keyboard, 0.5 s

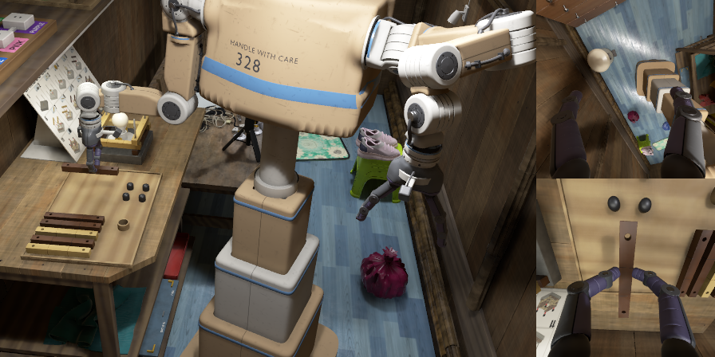R -453 1011 1451, -1 100 -1, -4 -1 -100, 13, tips 0 -15 145, 0 15 146. L 290 646 794, 0 100 0, -91 0 41, 126, tips 0 75 146, 0 -74 147. Base. Camera 1113, 4 57 82, 100 -7 0

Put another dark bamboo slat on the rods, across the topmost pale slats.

R> d20 r61 w102 e1 j1 x13
